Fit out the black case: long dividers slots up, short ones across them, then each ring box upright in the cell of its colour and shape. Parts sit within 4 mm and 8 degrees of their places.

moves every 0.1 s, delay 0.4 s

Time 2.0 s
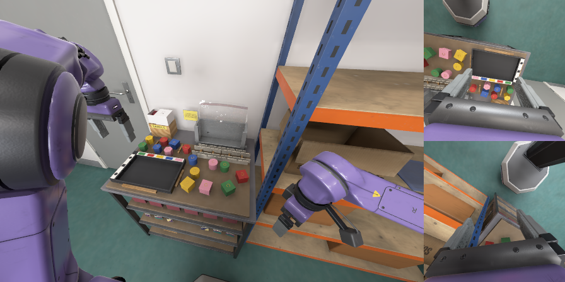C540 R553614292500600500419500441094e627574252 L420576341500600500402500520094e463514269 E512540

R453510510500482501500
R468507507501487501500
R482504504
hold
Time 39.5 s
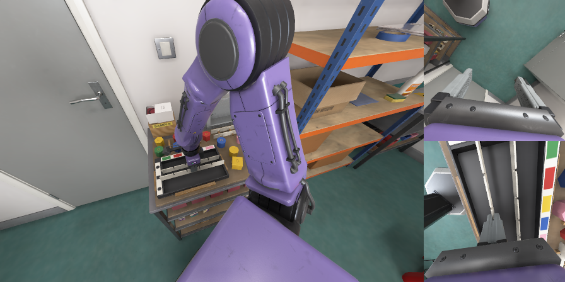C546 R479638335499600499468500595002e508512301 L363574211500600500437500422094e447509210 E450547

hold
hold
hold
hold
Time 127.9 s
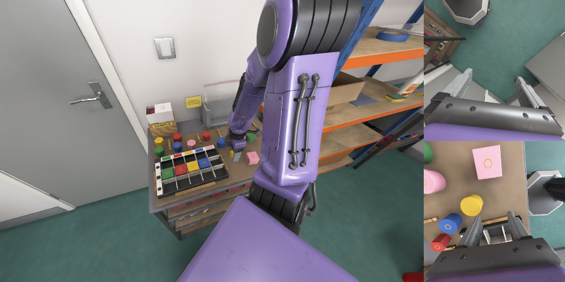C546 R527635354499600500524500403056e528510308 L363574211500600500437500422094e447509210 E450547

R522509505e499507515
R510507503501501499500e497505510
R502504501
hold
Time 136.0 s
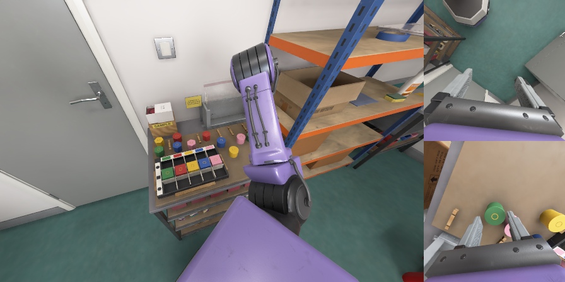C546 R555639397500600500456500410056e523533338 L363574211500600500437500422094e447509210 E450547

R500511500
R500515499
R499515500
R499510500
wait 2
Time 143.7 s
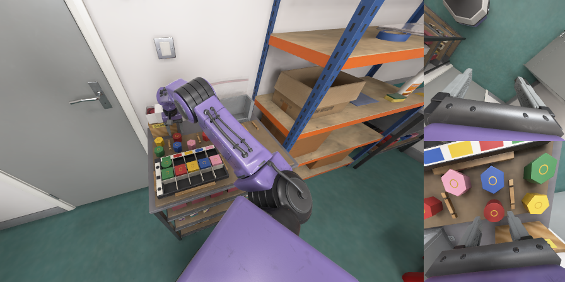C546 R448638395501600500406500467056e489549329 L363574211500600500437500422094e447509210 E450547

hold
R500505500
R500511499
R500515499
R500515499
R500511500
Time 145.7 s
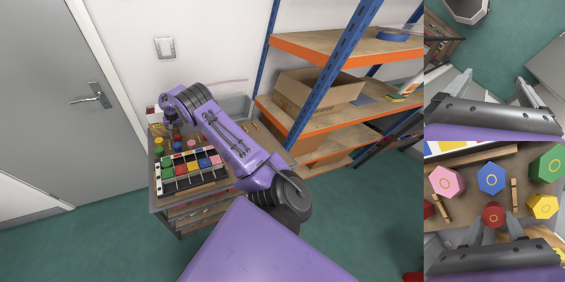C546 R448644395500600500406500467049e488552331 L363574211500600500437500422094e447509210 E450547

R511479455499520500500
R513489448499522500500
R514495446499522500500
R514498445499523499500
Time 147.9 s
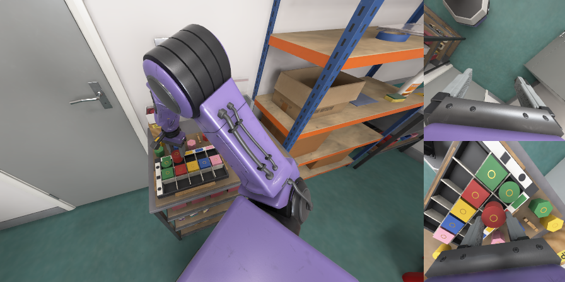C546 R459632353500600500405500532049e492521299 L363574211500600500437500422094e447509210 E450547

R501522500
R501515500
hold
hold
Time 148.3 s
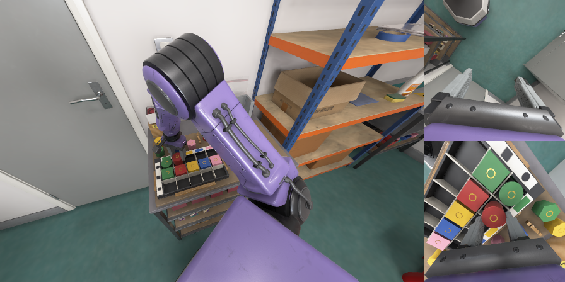C546 R459637353500600500405500532049e490523301 L363574211500600500437500422094e447509210 E450547

hold
R500500499500500500510
R500500500500500500507
R500498500
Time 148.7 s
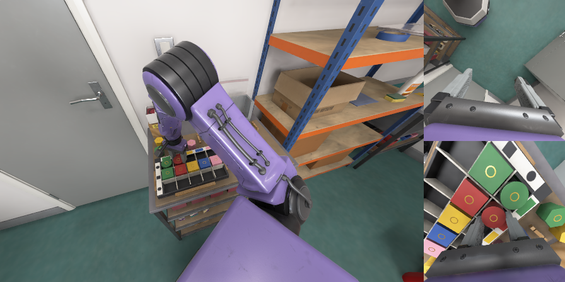C546 R459643353500600500405500532049e488526304 L363574211500600500437500422094e447509210 E450547

R502489501
R506479501
R520476505
R536479509
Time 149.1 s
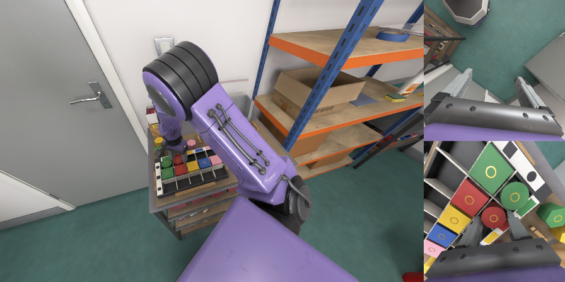C546 R459643352500600500405500532055e488526304 L363574211500600500437500422094e447509210 E450547

R552488513
R561494515
R566499516
R568500516
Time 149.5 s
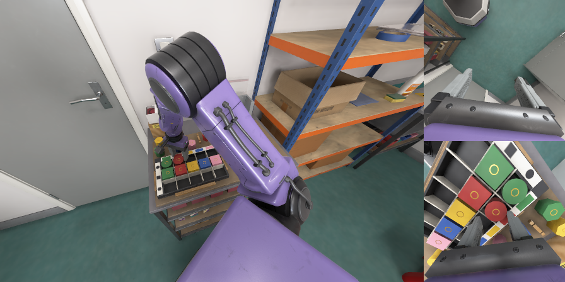C546 R462637353500600501405500532056e491523302 L363574211500600500437500422094e447509210 E450547

R568500516
R568500516
R568500516
R568500517
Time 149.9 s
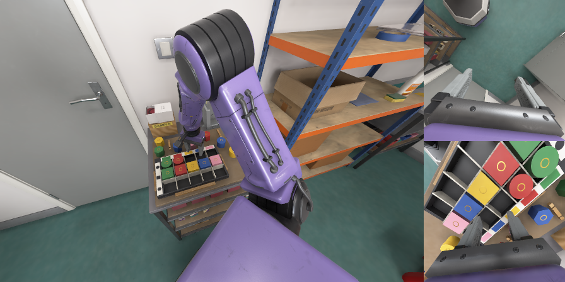C546 R481635358499600500405499532056e500518305 L363574211500600500437500422094e447509210 E450547

R568501517
R566502516
R557505513
R545508511500500499500
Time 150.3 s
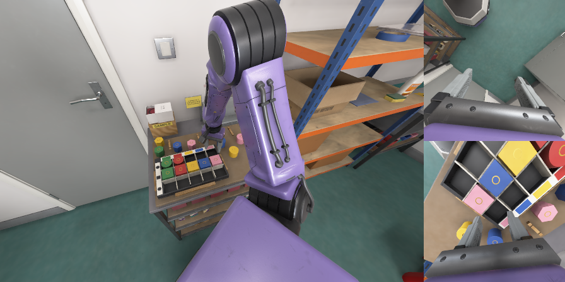C546 R503635364499600500405499532056e511515311 L363574211500600500437500422094e447509210 E450547

R528510507
R513509504
hold
R501503500
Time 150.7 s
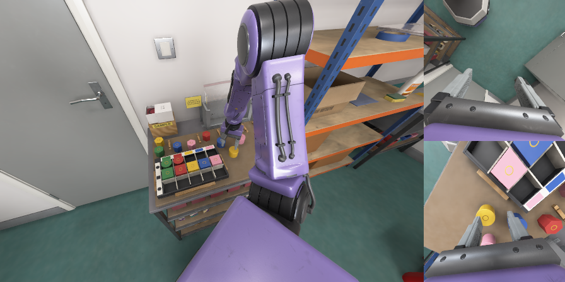C546 R523636369499600500405499532056e522515317 L363574211500600500437500422094e446509210 E450547

hold
hold
hold
hold
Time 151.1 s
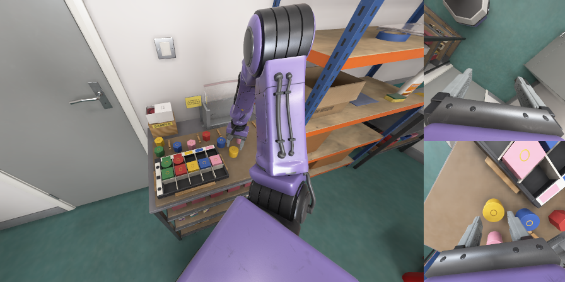C546 R528639370500600500405500532056e526516320 L363574211500600500437500422094e447509210 E450547

R499505500
R499511499
R500515499
R500515499
R501511500
hold
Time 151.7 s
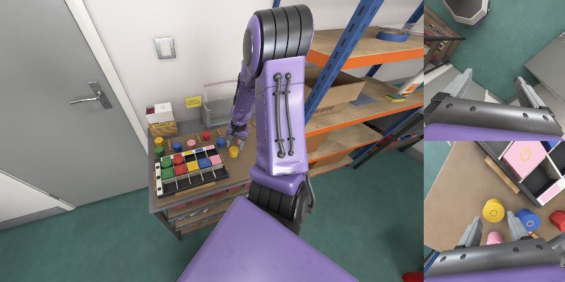C546 R528639370500600500405500532056e525516321 L363574211500600500437500422094e447509210 E450547

hold
hold
hold
R500500500500500500489
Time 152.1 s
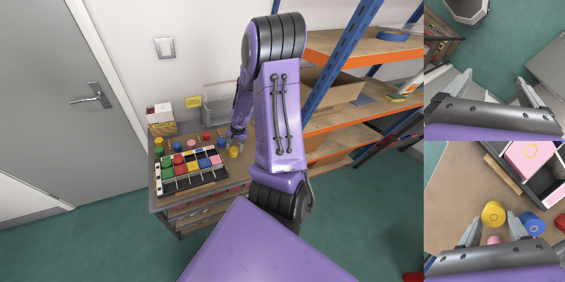C546 R528644370500600500405500532056e525519324 L363574211500600500437500422094e447509210 E450547

hold
hold
hold
R500492500
R500478500500500500495
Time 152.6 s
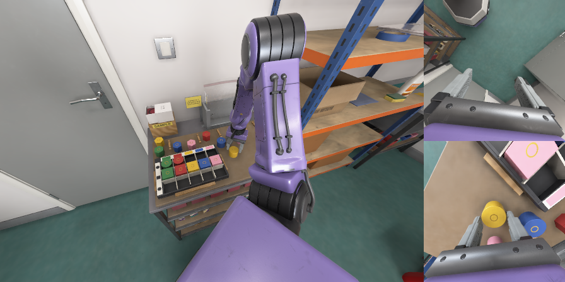C546 R528644370500600500405500532049e526519324 L363574211500600500437500422094e447509210 E450547

R494465499
R484456496
R469459492
R452469489
R440483487
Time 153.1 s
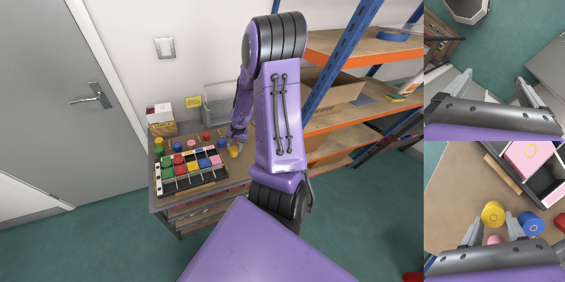C546 R528642370500600500405500532049e526518323 L363574211500600500437500422094e447509210 E450547

R433493485
R431498485
R431500484
R430500485
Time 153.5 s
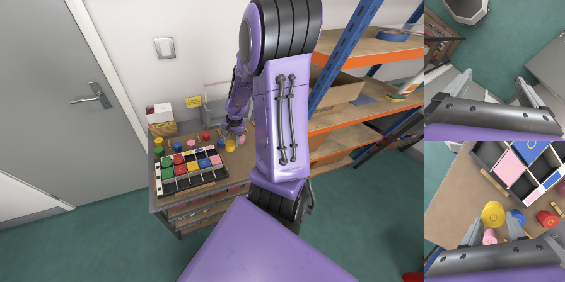C546 R520629369500600500405500532049e521512312 L363574211500600500437500422094e446509210 E450547

R430501484
R435503486
R445508487
R461511491
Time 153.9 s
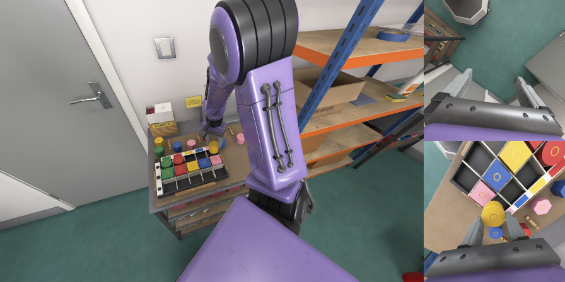C546 R499627364501600500405501532049e510513306 L363574211500600500437500422094e447509210 E450547

R478512495
R491509499
R498505500
hold
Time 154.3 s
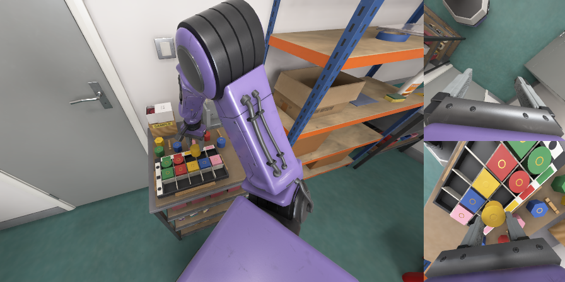C546 R478628359501600500405501532049e501516302 L363574211500600500437500422094e447509210 E450547

hold
hold
hold
R500507500
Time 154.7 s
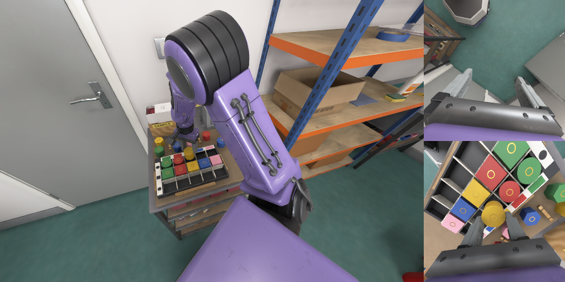C546 R473631357500600500405500532049e498518303 L363574211500600500437500422094e447509210 E450547

R500515500e493507505
R500522500
R500524501
R500523501
R500521500
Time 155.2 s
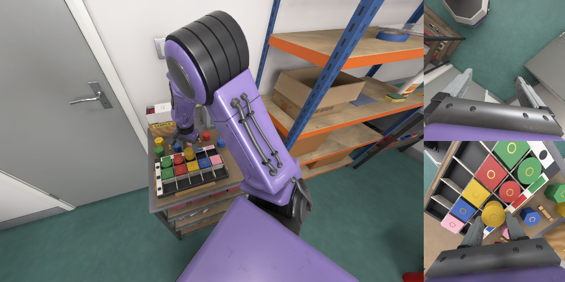C546 R473632357500600500405500532049e498518303 L363574211500600500437500422094e447509210 E450547

R500514500
hold
R500502500
hold
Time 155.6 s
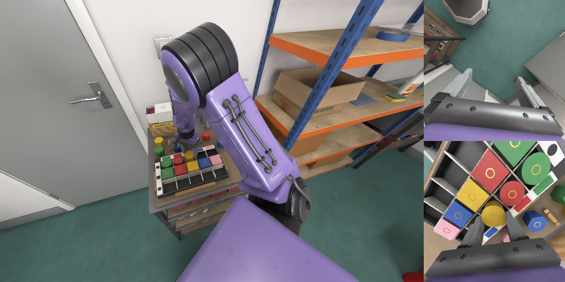C546 R473639358500600500405500532049e495521306 L363574211500600500437500422094e447509210 E450547

hold
R500501500500500500510
R500501500500500500507
hold
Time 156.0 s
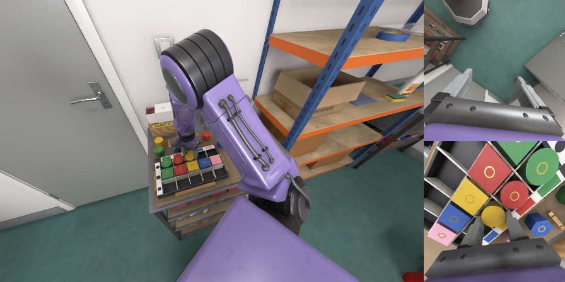C546 R472642358500600500405500532049e494523308 L363574211500600500437500422094e447509210 E450547

hold
R501498500
R502489501
R506480504
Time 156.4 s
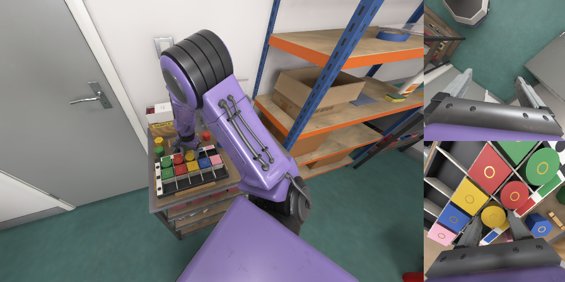C546 R472643358500600500405500532058e494523308 L363574211500600500437500422094e447509210 E450547

R517477513
R531480522
R544488532
R552495537
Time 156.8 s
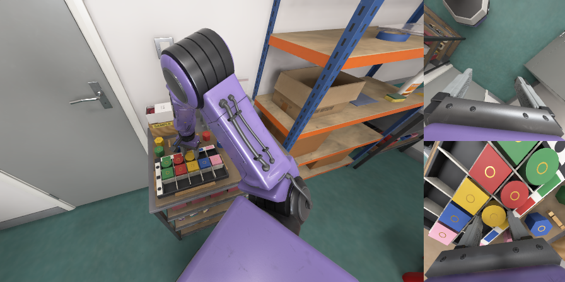C546 R473641358500600500405500532056e494523308 L363574211500600500437500422094e447509210 E450547

R555499540
R556500541
R557500541
R556501540
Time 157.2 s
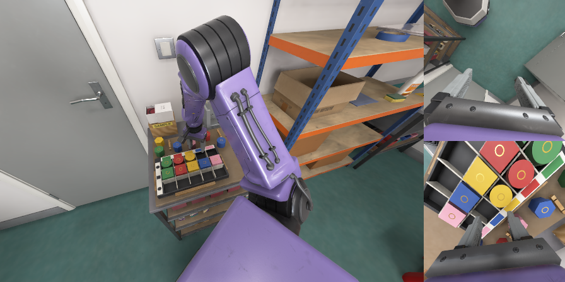C546 R480635364500600500405500532056e500520309 L363574211500600500437500422094e447509210 E450547

R549505534
R538509527
R523511516
R511509508
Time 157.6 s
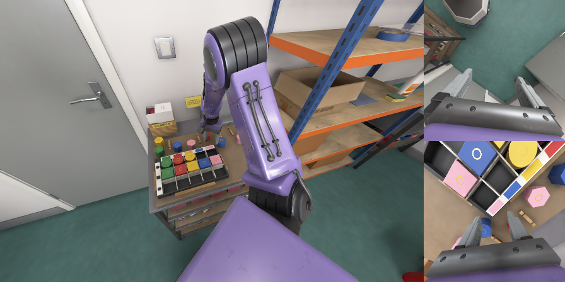C546 R500635378500600500405500531056e509520319 L363574211500600500437500422094e447509210 E450547

hold
R501502500
hold
hold
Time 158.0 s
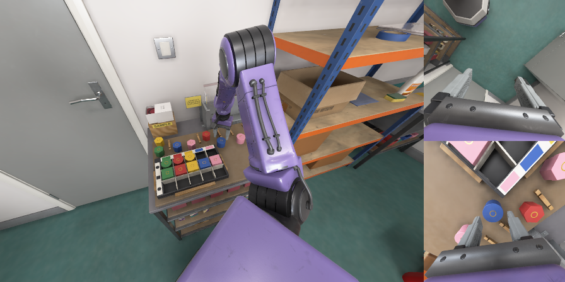C546 R511637386500600499405500531056e515523326 L363574211500600500437500422094e446509210 E450547

hold
R499504500
R499509499
R500514499
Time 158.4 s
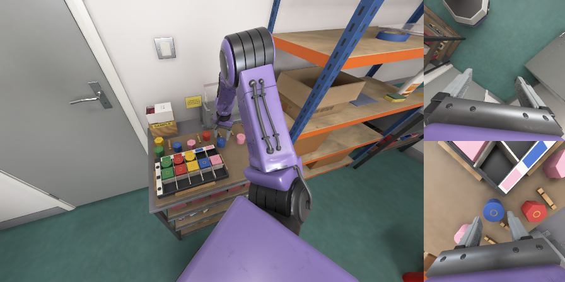C546 R512639387500600500405500532056e516524328 L363574211500600500437500422094e447509210 E450547

R500517499
R500513500
hold
hold
hold
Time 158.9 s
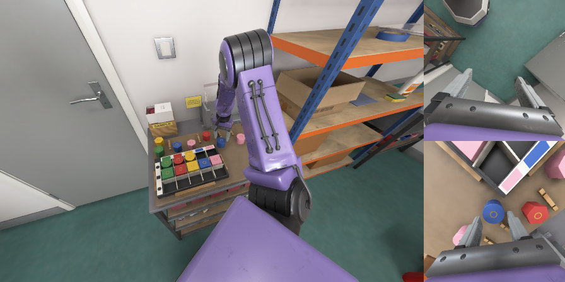C546 R512641387500600500405500531056e516525329 L363574211500600500437500422094e447509210 E450547

hold
R500500500500500500489
hold
hold
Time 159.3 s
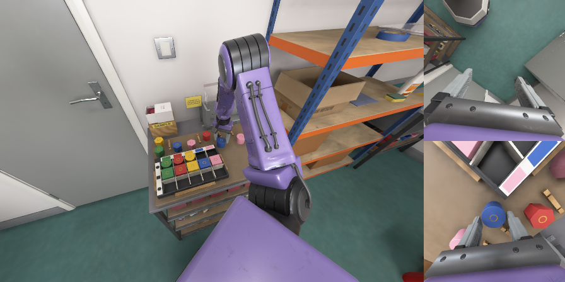C546 R512644387500600500405500532056e515527330 L363574211500600500437500422094e447509210 E450547

hold
R500492499500500500495
R500477499
R495463495
R487455487
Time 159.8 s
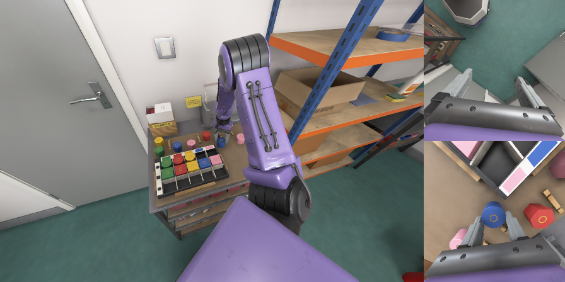C546 R512644387500600500405500532049e515527330 L363574211500600500437500422094e447509210 E450547

R475459476
R462471465
R453484457
R448494452e473489461
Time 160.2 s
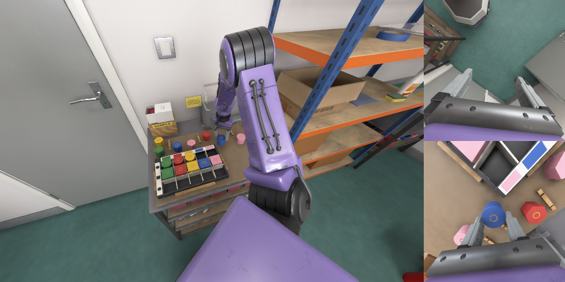C546 R512637386500600500405500532049e516524327 L363574211500600500437500422094e447509210 E450547

R451501454
R458507460
R470511471
R483512484
